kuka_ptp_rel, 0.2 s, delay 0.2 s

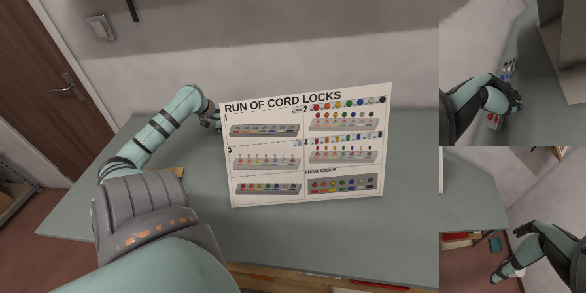R joints 104 82 -65 132 -129 103 -136, 429 -185 278, -1 -1 -100, 100 0 -1, 81, tips 13 -10 103, 18 89 104, 3 90 105. L joints -19 55 44 107 96 -88 17, 330 580 70, -1 -1 -100, -100 -7 1, 2, tips 13 -32 104, 20 -46 106, 5 -46 105. Torso joints 228. Base. Head 62 39. Camera 106 77 517, 26 68 -68, 88 -46 -13

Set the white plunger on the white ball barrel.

R: PTP_REL {A1 0.03, A2 0.03, A3 0.02, A4 0.06, A5 0.01, A6 0.03, A7 0.03}
L: PTP_REL {A1 10.64, A2 2.90, A3 -7.92, A4 -9.45, A5 0.15, A6 0.49, A7 -4.10}
L: GRIP(0.4)
